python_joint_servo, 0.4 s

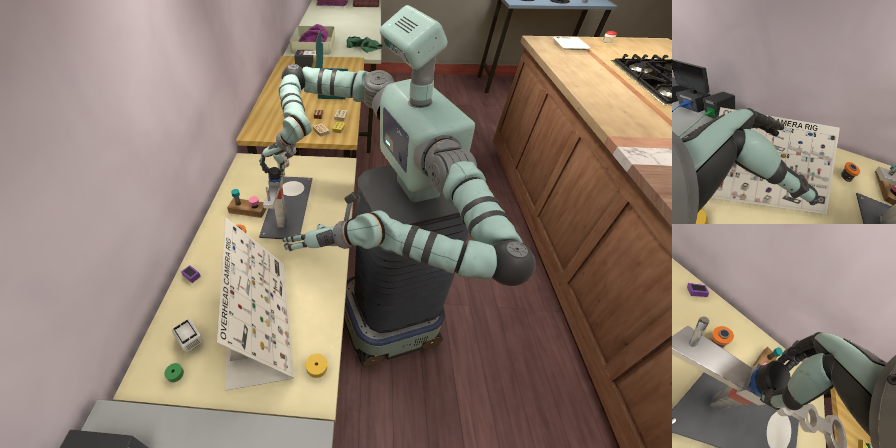R joints 86 53 -76 121 102 -126 161, 460 -147 1028, 0 0 -100, 84 -54 0, 41, tips 14 12 104, 18 66 105, 3 66 105. L joints 5 88 -3 131 72 -34 102, 442 251 1102, 25 -78 -57, -96 -29 -2, 81, tips 13 10 103, 18 -89 104, 3 -89 105. Torso joints 288. Base. Camera 540 883 1762, -20 -68 -70, -96 29 -1
right.servo_j([1.497, 0.933, -1.327, 2.108, 1.777, -2.207, 2.808])
right.gripper.move(0.041)
right.move_thumb(0.014, 0.012, 0.104)
right.move_index(0.018, 0.066, 0.105)
right.move_middle(0.003, 0.066, 0.105)
left.servo_j([0.095, 1.541, -0.044, 2.294, 1.253, -0.588, 1.784])
left.gripper.move(0.081)
left.move_thumb(0.013, 0.010, 0.103)
left.move_index(0.018, -0.089, 0.104)
left.move_middle(0.003, -0.089, 0.105)
torso.move(0.288)
base.move(0.000, 0.000, 0.000)

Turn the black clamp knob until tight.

right.servo_j([1.444, 0.953, -1.273, 2.134, 1.699, -2.158, 2.662])
right.gripper.move(0.047)
right.move_thumb(0.013, 0.010, 0.104)
right.move_index(0.018, 0.069, 0.105)
right.move_middle(0.003, 0.069, 0.105)
